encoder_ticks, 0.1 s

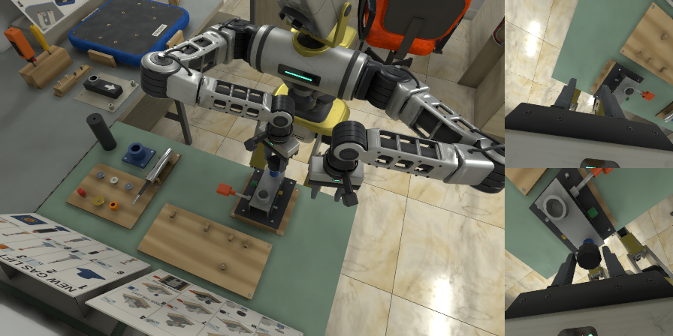R joints 104 10 -99 123 -82 77 -49, 256 15 911, 0 0 -100, -35 -94 0, 49. L joints 102 53 -85 124 -75 98 -88, 343 182 991, 0 -1 -100, 33 -94 1, 46. Torso joints 360. Base. Camera 766 188 1665, -51 -25 -83, -45 89 1
3232,2164,918,3448,1118,2921,1490,49,3208,2656,1081,3463,1191,3158,1045,46,360,0,0,2048

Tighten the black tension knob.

3221,2166,924,3450,1108,2931,1175,49,3208,2655,1081,3463,1190,3157,1045,46,360,0,0,2048
